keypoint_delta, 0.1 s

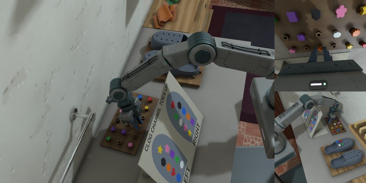R -97 1236 829, 27 96 -11, 36 1 93, 20. Base. Camera 1272, -6 77 63, 100 8 0

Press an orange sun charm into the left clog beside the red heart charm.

R500500501502500503499500495 B500500500
